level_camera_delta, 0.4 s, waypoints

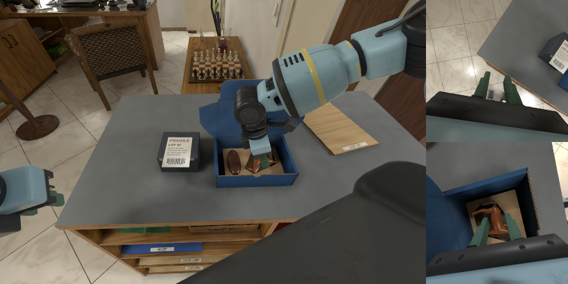R 155 458 359, 35 94 0, 1 0 -100, 36. L -289 309 143, -17 92 36, 92 1 40, 30. Base. Head -24 47. Camera 1365, 0 73 68, 100 0 0

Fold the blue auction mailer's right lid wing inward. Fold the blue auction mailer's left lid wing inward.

R534384488532465528500 L500500500 B500500500
